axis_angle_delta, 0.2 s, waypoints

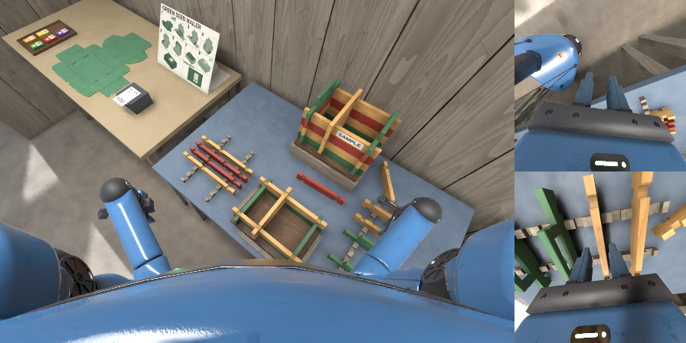R 305 -465 80, 1 1 -100, 78 -62 0, 33. L 346 383 117, 0 0 -100, 97 23 0, 28. Base. Head 0 62. Camera 95 -1 927, 47 0 -88, 0 -100 0

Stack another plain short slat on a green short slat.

right position: 0.0 -0.4 -0.2; rotation: -0.78 0.22 -0.59 0.5
left position: -0.1 0.1 0.0; rotation: -0.01 0.00 -1.00 0.8
base: 0.0 0.0 0.0
head: -0.3 0.0
